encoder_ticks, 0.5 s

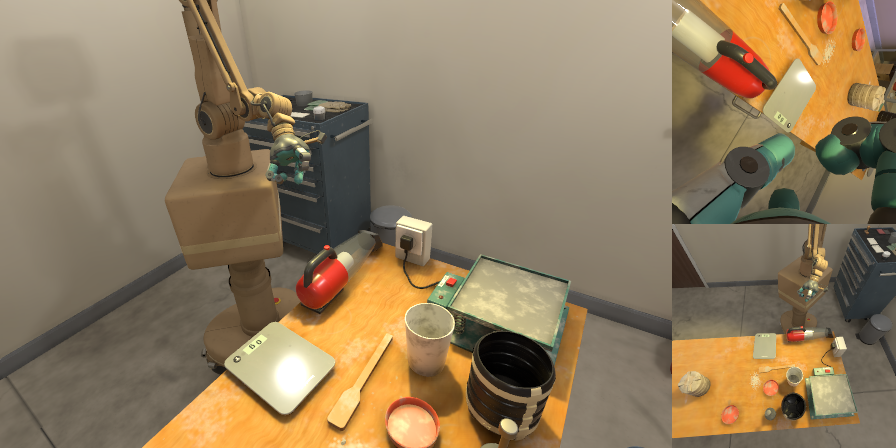R joints 46 4 156 -27 53 82, 247 -340 327, 15 -68 -72, -53 -67 52, 28, tips 0 -3 115, 30 17 96, -30 17 96. Torso joints 191. Camera 234 -1249 721, 10 85 -52, 99 -16 -7
2576,2098,3818,1746,2657,2979,28,0,-3,115,30,17,96,-30,17,96,191

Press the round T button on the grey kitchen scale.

2835,2286,3864,1996,2721,2484,27,0,-3,115,31,17,97,-31,17,97,191
